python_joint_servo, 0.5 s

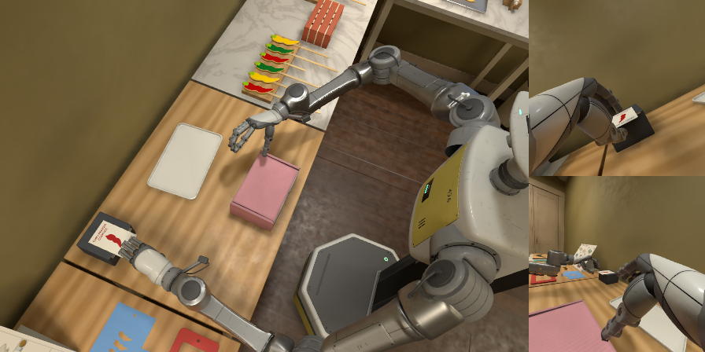R joints 48 54 -69 96 -17 9 113, 644 -49 169, 3 71 -71, 73 47 50, 104, tips 9 -10 133, 25 112 135, 7 112 136, -11 113 131. L joints 28 40 -27 67 -39 -1 95, 820 358 102, 67 -21 -71, -72 2 -69, 35, tips 14 -25 134, 25 -76 135, 7 -76 135, -12 -77 131. Torso joints 741. Base. Camera 469 557 1145, 9 -48 -87, -92 -37 11
right.servo_j([0.837, 0.937, -1.200, 1.675, -0.299, 0.160, 1.970])
right.gripper.move(0.104)
right.move_thumb(0.009, -0.010, 0.133)
right.move_index(0.025, 0.112, 0.135)
right.move_middle(0.007, 0.112, 0.136)
right.move_ring(-0.011, 0.113, 0.131)
left.servo_j([0.482, 0.694, -0.468, 1.163, -0.681, -0.019, 1.657])
left.gripper.move(0.035)
left.move_thumb(0.014, -0.025, 0.134)
left.move_index(0.025, -0.076, 0.135)
left.move_middle(0.007, -0.076, 0.135)
left.move_ring(-0.012, -0.077, 0.131)
torso.move(0.741)
base.move(0.000, 0.000, 0.000)

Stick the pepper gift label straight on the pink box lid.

right.servo_j([0.836, 0.937, -1.198, 1.674, -0.298, 0.163, 1.969])
right.move_thumb(0.009, -0.011, 0.133)
left.servo_j([0.497, 0.642, -0.428, 1.116, -0.703, -0.029, 1.615])
left.move_thumb(0.015, -0.025, 0.135)
